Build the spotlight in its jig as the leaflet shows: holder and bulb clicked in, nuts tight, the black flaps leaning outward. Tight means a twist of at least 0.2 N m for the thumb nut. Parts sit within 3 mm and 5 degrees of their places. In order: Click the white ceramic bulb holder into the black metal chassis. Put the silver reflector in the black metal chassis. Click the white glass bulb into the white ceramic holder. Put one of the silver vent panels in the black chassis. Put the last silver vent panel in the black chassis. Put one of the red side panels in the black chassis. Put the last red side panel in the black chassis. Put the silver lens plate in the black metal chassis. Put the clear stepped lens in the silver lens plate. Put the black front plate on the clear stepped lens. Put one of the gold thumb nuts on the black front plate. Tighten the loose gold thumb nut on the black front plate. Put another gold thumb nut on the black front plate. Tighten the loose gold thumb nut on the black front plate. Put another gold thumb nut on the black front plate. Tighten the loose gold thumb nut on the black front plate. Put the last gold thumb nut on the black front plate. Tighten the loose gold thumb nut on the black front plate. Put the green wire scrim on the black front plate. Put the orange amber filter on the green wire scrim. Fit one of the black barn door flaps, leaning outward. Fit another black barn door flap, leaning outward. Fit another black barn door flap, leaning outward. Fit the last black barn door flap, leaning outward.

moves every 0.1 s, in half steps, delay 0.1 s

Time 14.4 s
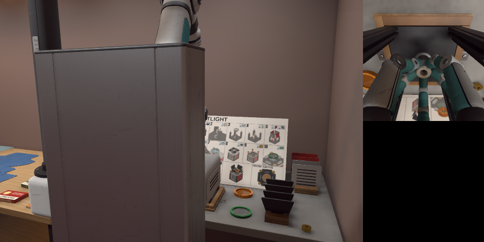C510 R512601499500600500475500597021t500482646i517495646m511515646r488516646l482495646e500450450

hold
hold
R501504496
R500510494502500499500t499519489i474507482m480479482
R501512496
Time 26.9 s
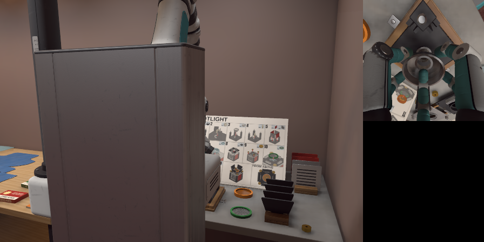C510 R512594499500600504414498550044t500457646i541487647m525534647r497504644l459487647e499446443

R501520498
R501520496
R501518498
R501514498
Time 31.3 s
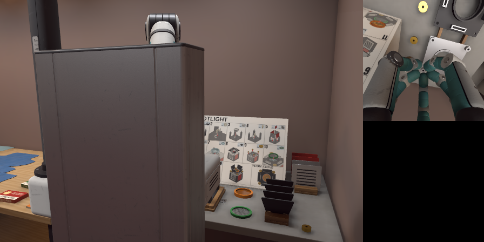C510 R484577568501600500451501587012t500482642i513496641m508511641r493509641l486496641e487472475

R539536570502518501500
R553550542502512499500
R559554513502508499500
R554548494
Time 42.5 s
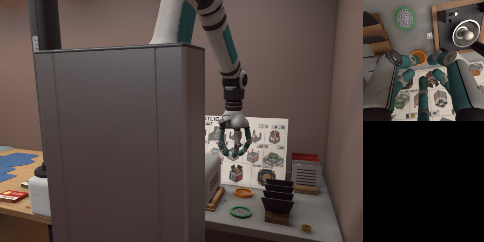C510 R550571490500600501496499600034t500475646i524492646m515520647r485520646l476492646e506441428

R625512496499522498500
R626512506499520498500
R624512516499520498500
R621512526499522498500
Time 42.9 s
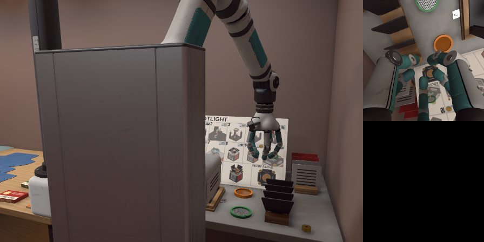C510 R573573491500600500509500600034t500475646i524492646m515520647r485520646l476492646e517446433

R619510535499520498500
R617512541499520498500
R613514544499520498500
R605520544501518498500
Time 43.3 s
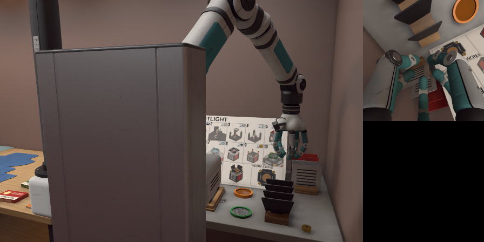C510 R602576500499600499526501597034t500475646i524492646m515520647r485520646l476492646e536461444

R593526539502516499500
R567532528502512499500
R540532516501508498500
R516520506501504498500
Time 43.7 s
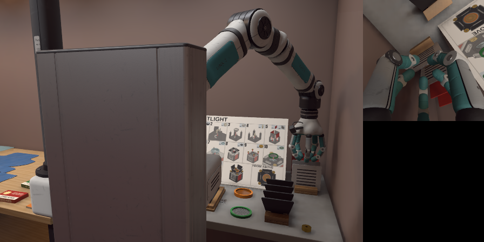C510 R617582506499600500534501594034t500475646i524492646m515520647r485520646l476492646e545473448

R504506501
hold
hold
hold
hold
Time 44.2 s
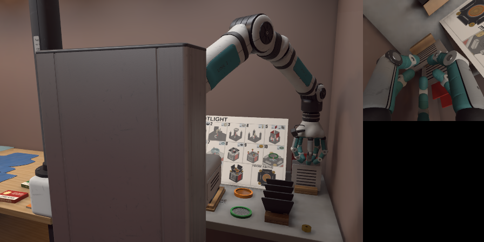C510 R618584507500600500535500594034t500475646i524492646m515520647r485520646l476492646e547476449

R496498499
R494498500
hold
hold
hold
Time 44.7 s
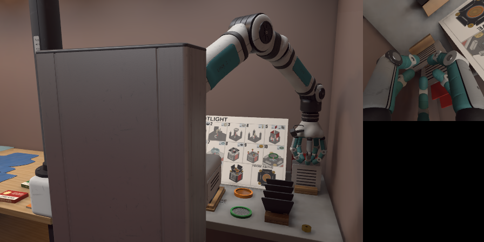C510 R617584507500600500535500594034t500475646i524492646m515520647r485520646l476492646e546476449

R498504499
R498510499
R498516499
R498520499
R498520499
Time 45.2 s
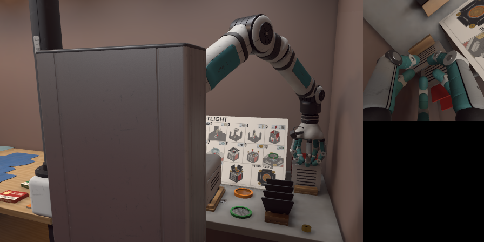C510 R617587507500600500535500594034t500475646i524492646m515520647r485520646l476492646e547477450

R498518499
R499514498
R499512498
R498506499
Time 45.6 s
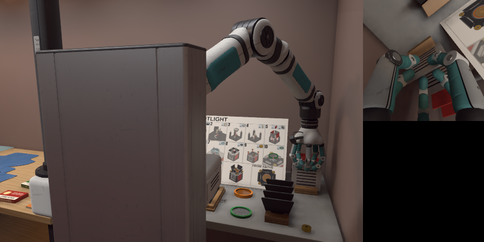C510 R617591507500600500535500594034t500475646i524492646m515520647r485520646l476492646e548479451

hold
hold
hold
R499498498t500503500i498501500m498497500r502498500l503501500
Rt500504500i497502500m497496500r503496500l504502500
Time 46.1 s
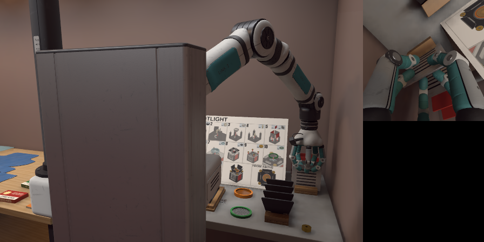C510 R617592507500600500535500594034t500475646i524492646m515520647r485520646l476492646e548479451

Rt500504500m497496500
Rt500504500i496501500m497496500r503496500l504502500
Rt500504500i496501500m497496500r503496500l504501500
Rt500504500i496501500m497496500r503496500l504501500
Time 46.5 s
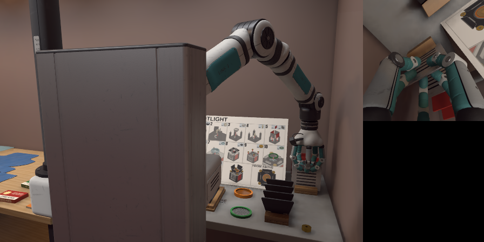C510 R617592507500600500535500594025t500480646i521494646m512516647r488517647l480494646e548479451

Rt500504500i496501500m497496500r503496500l505501500
Rt500504500i496501500m496496500r503496500l505501500
Rt500504500i496501500m496495500r503496500l505502500
Rt500504500i496502500m498497499r504495499l505502499
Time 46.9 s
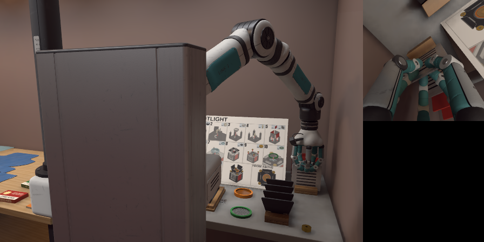C510 R617592507500600500535500594014t500485646i516494646m509512647r491512647l485495647e548479451

Rt500504500i495502500m500499499r500499499l506503499
Rt500505500i495502500r500500499l506503499
Rt500505500i494503499l506503499
Rt500505499i493503499l508503500
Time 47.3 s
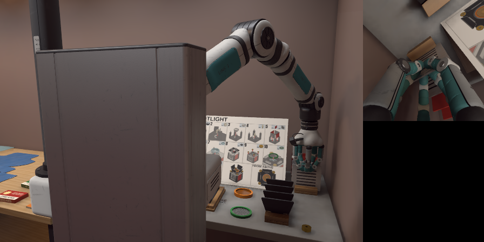C510 R617592507500600500535500594010t500489647i513495648m508512647r492512647l488495648e548479451

Rt500506499i492503500l509503501
Ri491503501
Rt500505497i492502495m496493497r503494497l509503493
Rm496493496
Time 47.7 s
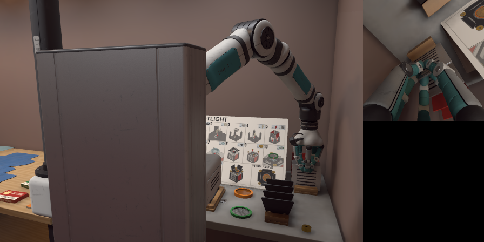C510 R617591507500600500535500594011t500491649i511497651m508513648r492513647l490497652e548479451

Rt500505496
hold
Rt500504497i494503495l508503495
hold
R498484499i494503496
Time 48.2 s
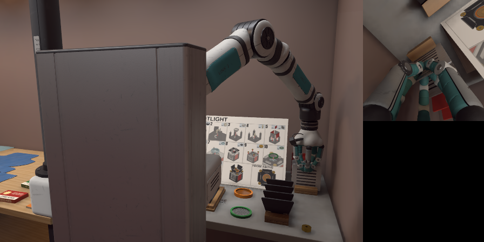C510 R617592507500600500535500594009t500491647i510497648m507512647r492512647l490497649e548479451

R498462499l507503495
R494434500
R486410502i494503497l507504496
R468398504t500503498i495503496
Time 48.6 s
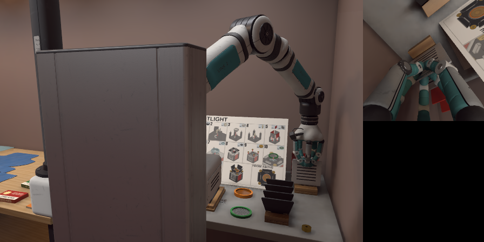C510 R617585507500600500535500594009t500491646i511497648m507512647r492512647l490497648e546476450

R444398507l507504496
R418410511
R400426514i495503497l506504496
R389446517
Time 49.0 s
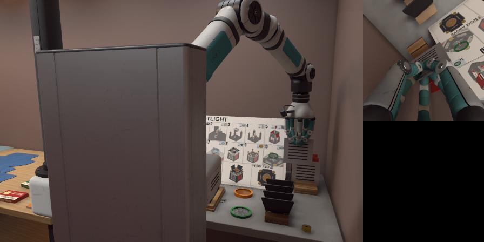C510 R606564509500600500535499594009t500491646i511497647m507512647r492512647l490497648e536462445

R383460519
R379470514
R378472508t500503498i495504497
R377474498
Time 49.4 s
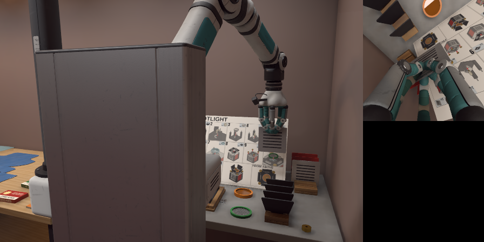C510 R578554513501600500535500594009t500491646i511497647m507512647r492512647l490497648e517449440

R379474489i496504497
R382474476l505504496
R384472467
R387474456l505505496
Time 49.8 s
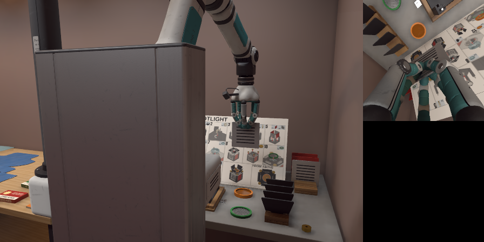C510 R556550511501600500535500594009t500491646i511497647m507512647r492512647l490497648e507443433

R390474446t500502498
R393476440
R396480435499502502500
R399494432l505505497
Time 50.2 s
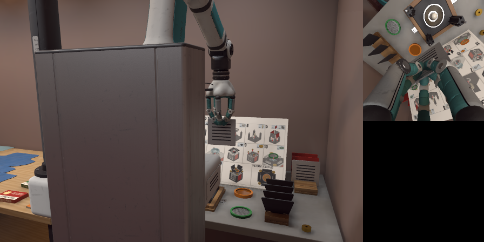C510 R532544501501600500535499594009t500491645i511497647m507512647r493512647l490497648e495437417

R403514431
R418538439
R438562454
R462572473
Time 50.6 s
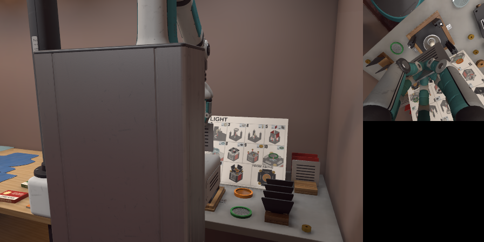C510 R509549486501600500536500593009t500491645i511497647m507512647r493512647l490497648e488435401

R482564486
R495542495i497504498
R501520498l504505497
hold
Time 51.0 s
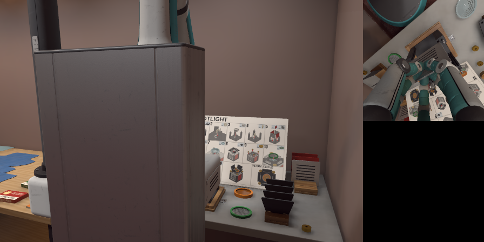C510 R506561483500600499536501593009t500491645i511497647m507512647r493512647l490497648e489435405

R501498498
hold
hold
hold
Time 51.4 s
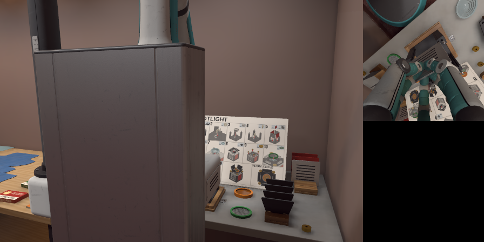C510 R506561483500600500536500593009t500491645i511497647m507512647r493512647l490497648e489435406

hold
hold
R506500498
hold
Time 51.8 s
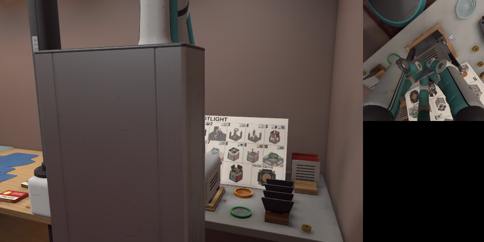C510 R506561483500600500536500593009t500491645i511497647m507512647r493512647l490497648e489435406

hold
hold
hold
R501498498
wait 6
Rt500502498
hold
Rl503506497
Rt500502499i498505498
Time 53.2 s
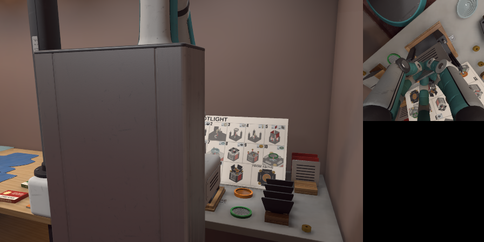C510 R506561483500600500536500593009t500490645i511497647m507512647r493512647l490498648e489435406

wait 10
Rl504505497
hold
hold
hold
hold
hold
hold
hold
hold
hold
R501502498502502499500
R499506498504504499500i497505498
R499508498502504499500
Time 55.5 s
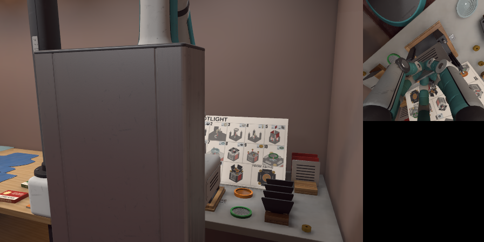C510 R506562483500600501538499593009t500490645i511497647m507512647r493512647l490497648e489435405

R501508498
R501510498
R501510498
R501510498
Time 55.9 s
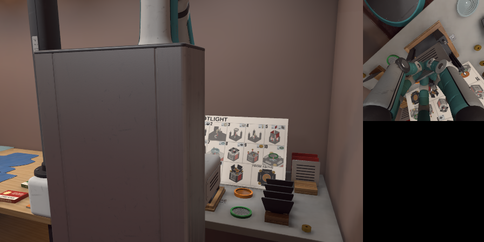C510 R506564483500600501538499592009t500490645i511497647m507512647r493512647l490497648e489435407

R501508498
R501504498
hold
R502500499
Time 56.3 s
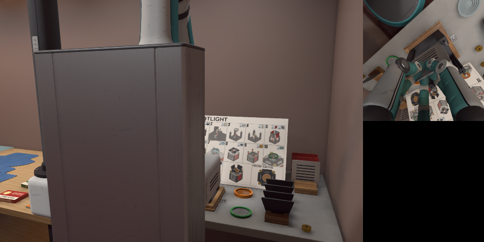C510 R506566483500600501538499592009t500490645i511497647m507512647r493512647l490497648e490436408

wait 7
R501498498
hold
hold
hold
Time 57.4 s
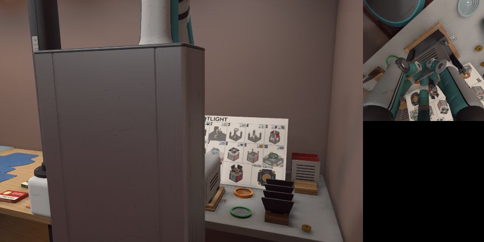C510 R506566483500600501538499592009t500490645i511497647m507512647r493512647l490497648e490436408

hold
hold
hold
hold
Ri497504497
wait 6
R501508498
R501520498
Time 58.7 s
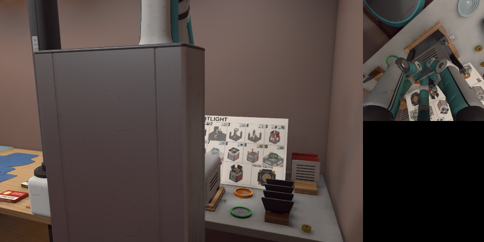C510 R506566483500600501538499592009t500490645i511497647m507512647r493512647l490497648e490436408

R502534499
R502544499
R501552498
R501556498
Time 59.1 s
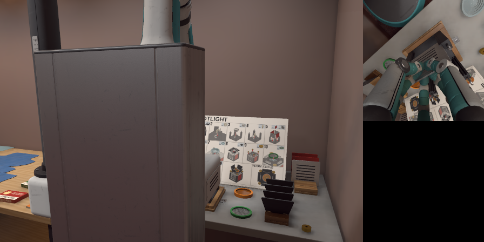C510 R506574483500600501538499592009t500490645i511497647m507512647r493512647l490497648e491436415

R501556498
R499550498
R499536498
R501524498
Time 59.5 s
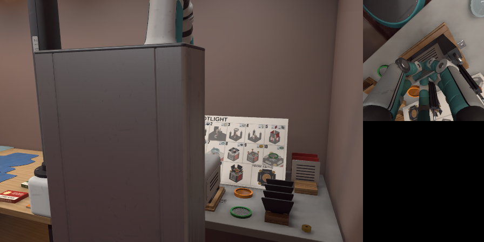C510 R506587483500600500538499592009t500490645i511497647m507512647r493512647l490497648e494439428

R501516498
R501508498l503506497
R501502498
R501500498
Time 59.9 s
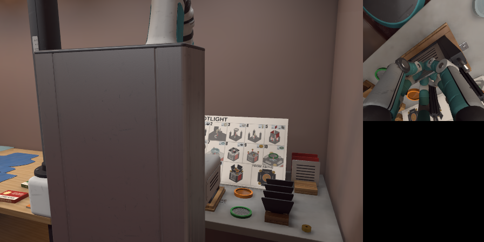C510 R506589483500600501538499592009t500490645i511497647m507512647r493512647l490498647e494440430

hold
hold
hold
Ri498505498
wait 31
Rt500501499i499504498m498495497l502505498
Rt500494501i505502500m501499499r499499499l495503500
Rt500486501i513499501m505505500r495505500l486500501
Rt500483501i516498501m507507500r493507500l482498501
Ri514497501m507507500r493507500l485497500
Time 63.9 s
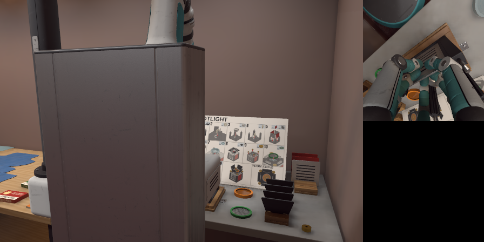C510 R506589483500600501538499592024t500478646i520496647m511516646r489516647l480497648e494440430

Rt500495500i508497500r496504500l491496499
Ri502498500m502502500l498498499
Rt500501500i499499500l502499500
Ri498500500
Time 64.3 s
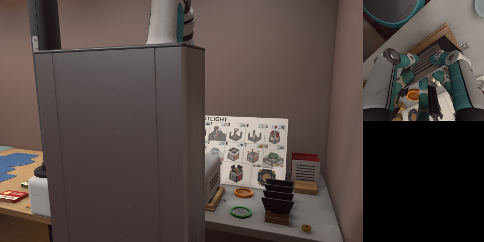C510 R506589483500600501538499592035t500473646i527493647m515520646r485520647l473494647e494440430

Rt500501501i498500500l503499500
Rt500501501i498500500
hold
Rt500501500l501500500
R501488498t500499500i500499500m500501500r500501500
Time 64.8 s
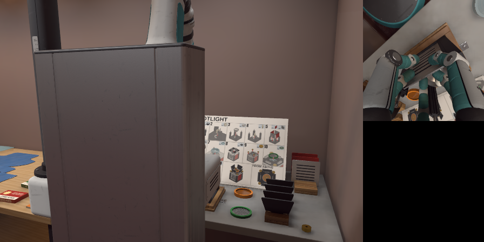C510 R506589483500600501538499592034t500475647i525493647m515520646r485520647l475493647e494440430

R503466497t500499500i500499500l500499500
R516442498t500500501
R541424499t500501500
R570420500
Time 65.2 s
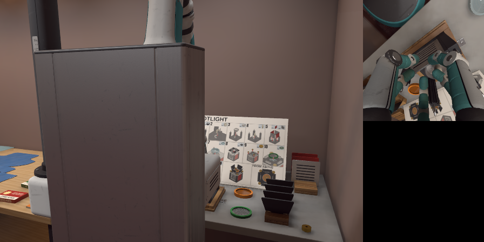C510 R508581483500600501538499592035t500474647i525492647m515521646r485521647l476492647e493438424

R595432499
R613450503
R623464502
R625474504498498499500
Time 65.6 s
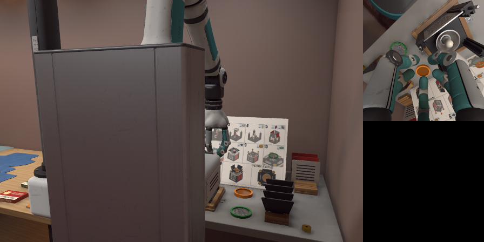C510 R532567484500600501538499592034t500475647i525492647m515521646r485521647l475492647e496437416

R626478508
R625482512
R625482518
R623482525499498498500
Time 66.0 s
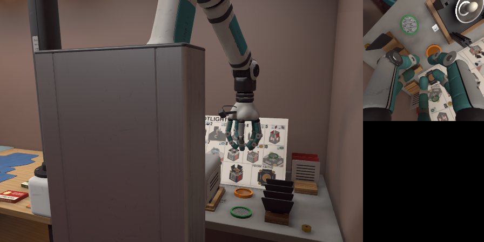C510 R555563486499600501537500593034t500475647i525492647m515521646r485521647l475492647e503439421

R619482535
R617482541
R614480548
R610480554
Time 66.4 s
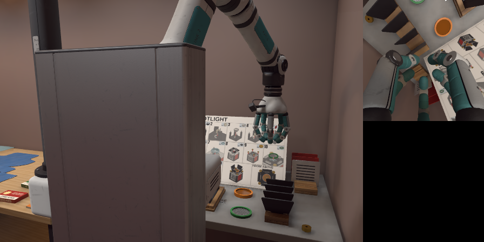C510 R584558496500600500537500593034t500475647i525492647m515521646r485521647l475492647e520447433

R607482558499498498500
R604488563
R600502566
R596526564
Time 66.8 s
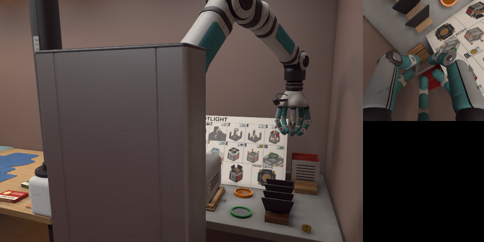C510 R604556507500600499536501593034t500475647i525492647m515521646r485521647l475492647e531457442

R585556556
R568580544
R543594530
R523592517
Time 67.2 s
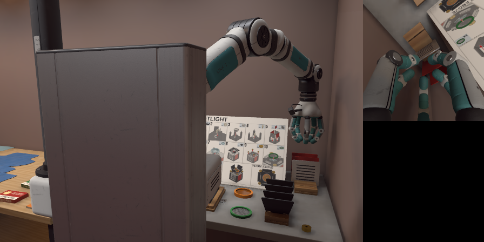C510 R620569519499600499536501593034t500475647i525492647m515521646r485521647l475492647e545478453

R510574506
R502550501
R498524499
R498506499
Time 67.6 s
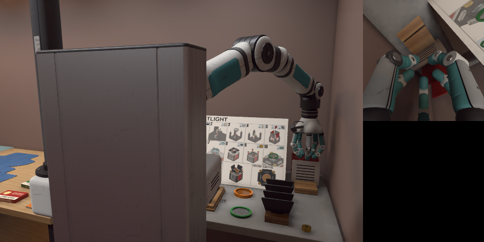C510 R623584520500600500536500593034t500475647i525492647m515521646r485521647l475492647e550489456

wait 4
R498498499
R496498499
hold
hold
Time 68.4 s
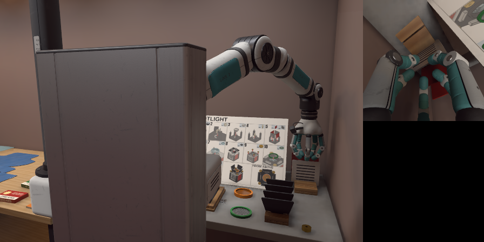C510 R622584520500600500536500593034t500475647i525492647m515521646r485521647l475492647e550489456

hold
R497502497500498500500
R497508497
R498516499
R498520499
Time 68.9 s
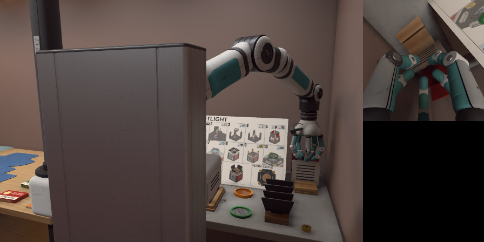C510 R622585520500600500535500594034t500475647i525492647m515521646r485521647l475492647e549489456

R498522499
R499518498
R499514498
R498510499
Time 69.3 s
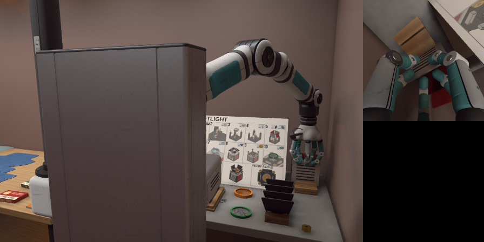C510 R622590520500600500535500594034t500475647i525492647m515521646r485521647l475492647e550491457

R498506499
hold
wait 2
Rt500504500i496501500m498497500r502497500l504501500
Rt500505500i494502500m497496500r503496500l506502500
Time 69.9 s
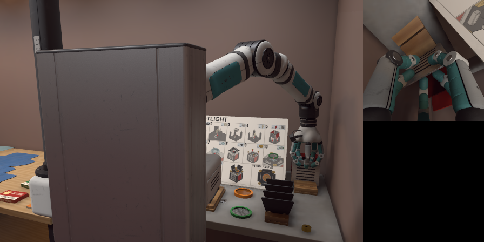C510 R622591520500600500535500594034t500475647i524492647m515521646r485521647l475492647e550492457

Rt500505500r503496500
Rt500505500i494502500m497496500r503495500l506502500
Rt500505500i494502500m497496500r503495500l506502500
Rt500505500i494502500m497496500r503495500l506502500
